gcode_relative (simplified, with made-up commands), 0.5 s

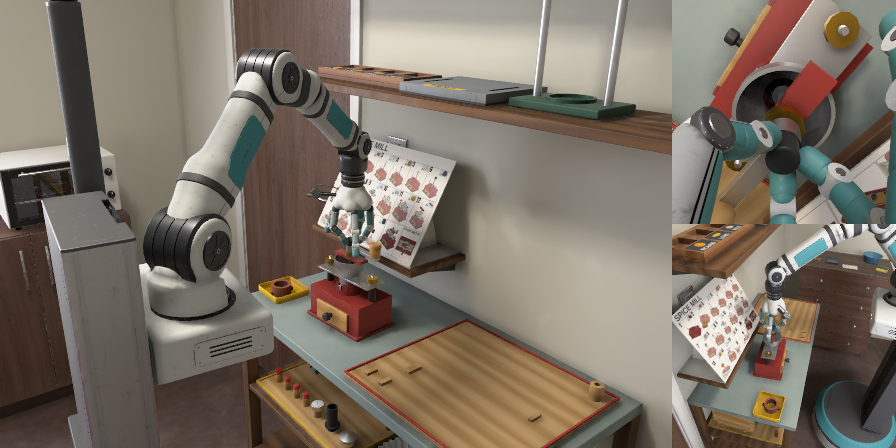R 576 327 239, 0 2 -100, 99 -12 -1, 15, tips 0 -16 145, 89 -29 146, 9 12 145, -10 12 145, -100 -32 140. Camera -193 -948 818, 46 82 -34, 87 -49 0

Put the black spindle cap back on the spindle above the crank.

G91 G1 X0.0 Y0.1 Z-6.2 A0.0 B0.0 C0.0 S0.4
M100 (thumb) -1.0 1.0 -0.6
M100 (ring) -0.2 -0.7 -1.1
